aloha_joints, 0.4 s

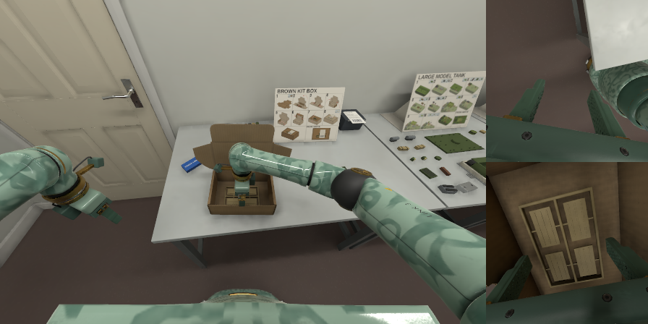R joints 65 6 -83 73 92 -102 8, 465 4 837, -1 0 -100, 100 0 -1, 103. L joints 1 66 1 128 113 -127 59, 326 388 954, 0 0 -100, -34 -94 0, 60. Torso joints 365. Base. Head 0 49. Camera 135 0 1399, 66 0 -75, 0 -100 0
[0.026, 1.149, 0.011, 2.232, 1.976, -2.213, 1.036, 0.54, 1.136, 0.108, -1.444, 1.269, 1.602, -1.779, 0.139, 0.94, 0.365, 0.000, 0.000, 0.000, 0.002, 0.849]

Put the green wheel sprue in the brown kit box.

[0.029, 1.150, 0.007, 2.233, 1.976, -2.213, 1.040, 0.54, 1.275, 0.215, -1.419, 1.488, 1.815, -1.939, 0.344, 0.94, 0.365, 0.000, 0.000, 0.000, 0.003, 0.849]
